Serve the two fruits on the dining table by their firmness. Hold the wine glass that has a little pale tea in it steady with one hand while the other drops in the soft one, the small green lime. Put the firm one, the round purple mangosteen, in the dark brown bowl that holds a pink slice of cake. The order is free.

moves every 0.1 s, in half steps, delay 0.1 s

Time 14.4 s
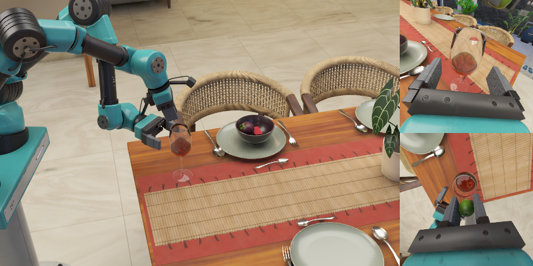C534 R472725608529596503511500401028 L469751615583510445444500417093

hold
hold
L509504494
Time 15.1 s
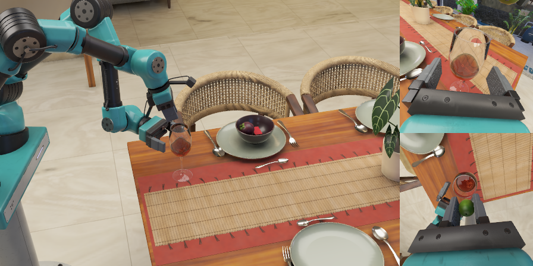C534 R472725608529596503511500401028 L473752612582510444444500417093

L528504483
L521504486
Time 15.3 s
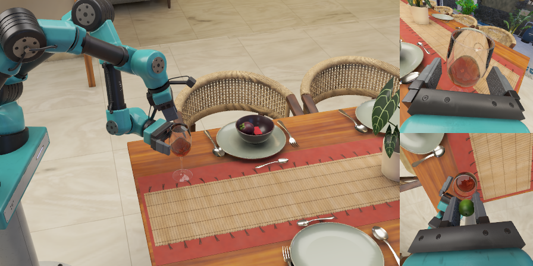C534 R472725608529596503511500401028 L477753609582510444444500417093

L514502490
L507500495
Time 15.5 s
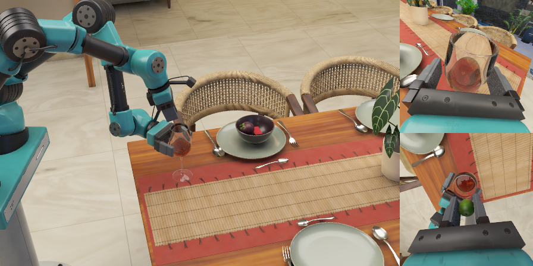C534 R472725608529596503511500401028 L480753608583511444444500417093

hold
hold
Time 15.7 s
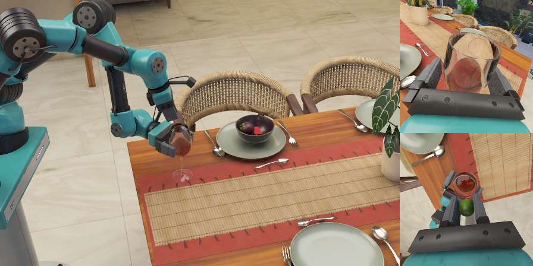C534 R472725608529596503511500401028 L481753607583510445444500417093

L500500500500500500497
hold
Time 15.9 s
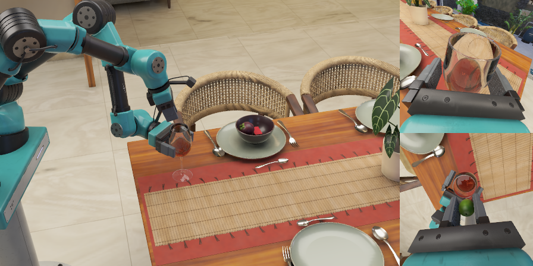C534 R472725608529596503511500401028 L481753607583511445444500417093

L500500500500500500497
hold
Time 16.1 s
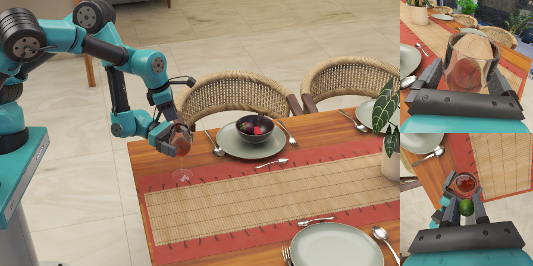C534 R472725608529596503511500401028 L481753607583510445444500417088

L500502500500500500497
hold
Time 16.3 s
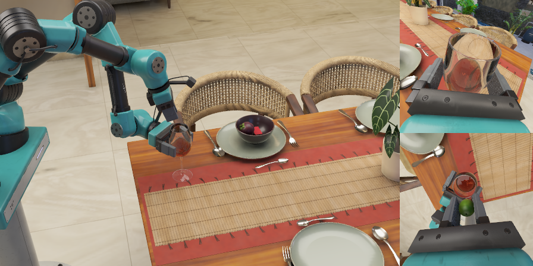C534 R472725608529596503511500401028 L481753607583510445444500417085

L500500500500500500497
hold
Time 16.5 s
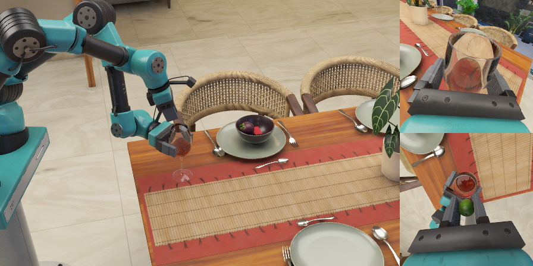C534 R472725608529596503511500401028 L481753607583510445444500417082

L500500500500500500497
hold
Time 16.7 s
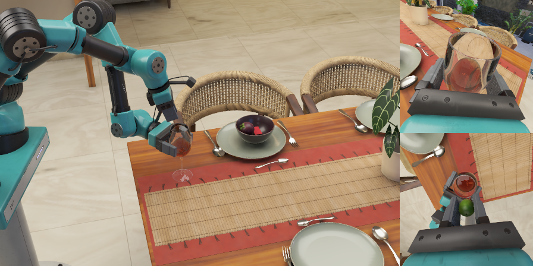C534 R472725608529596503511500401028 L481753607583510445444500417079

L500500500500500500497
hold
